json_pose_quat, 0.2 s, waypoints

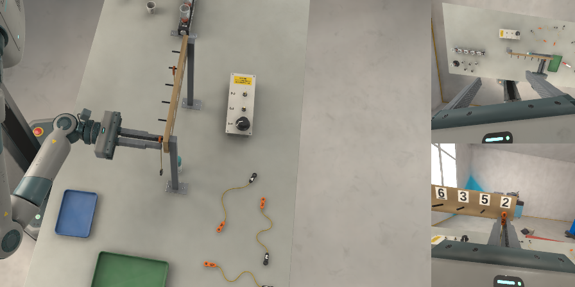R 456 -308 312, 96 -27 0, -27 -96 -1, 11. L 521 42 764, 0 0 -100, 0 -100 0, 128. Base. Camera 464 -933 1652, 10 41 -91, 99 -14 5
{"right": {"position": [0.456, -0.308, 0.312], "rotation": [0.095, 0.699, -0.099, 0.702], "gripper": 0.011}, "left": {"position": [0.521, 0.042, 0.764], "rotation": [0.000, -1.000, -0.001, 0.001], "gripper": 0.128}, "base": [0.000, 0.000, 0.000]}

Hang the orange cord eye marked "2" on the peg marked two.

{"right": {"gripper": 0.000}, "left": {"position": [0.521, 0.043, 0.764]}}
